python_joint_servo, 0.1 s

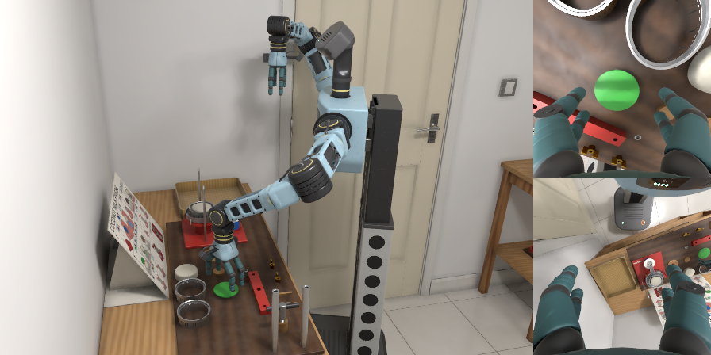R joints 151 44 -98 113 -35 103 163, 281 -130 526, 0 0 -100, 0 100 0, 112, tips 19 -66 131, 19 66 131, -19 66 131, -19 -66 131. L joints 73 84 -105 104 -100 60 -16, 373 427 64, 0 -1 -100, 78 -63 0, 96, tips 19 56 131, 19 -56 131, -19 -55 131, -19 55 131. Torso joints 776. Base. Camera 87 1698 967, 11 -91 -40, -99 -13 1
right.servo_j([2.639, 0.759, -1.717, 1.976, -0.620, 1.805, 2.848])
right.gripper.move(0.112)
right.move_thumb(0.019, -0.066, 0.131)
right.move_index(0.019, 0.066, 0.131)
right.move_middle(-0.019, 0.066, 0.131)
right.move_ring(-0.019, -0.066, 0.131)
left.servo_j([1.279, 1.465, -1.831, 1.822, -1.749, 1.046, -0.274])
left.gripper.move(0.096)
left.move_thumb(0.019, 0.056, 0.131)
left.move_index(0.019, -0.056, 0.131)
left.move_middle(-0.019, -0.055, 0.131)
left.move_ring(-0.019, 0.055, 0.131)
torso.move(0.776)
base.move(0.000, 0.000, 0.000)

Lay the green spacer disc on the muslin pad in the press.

left.servo_j([1.256, 1.469, -1.843, 1.795, -1.751, 1.005, -0.302])
left.move_thumb(0.019, 0.057, 0.131)
left.move_middle(-0.019, -0.056, 0.131)
left.move_ring(-0.019, 0.056, 0.131)
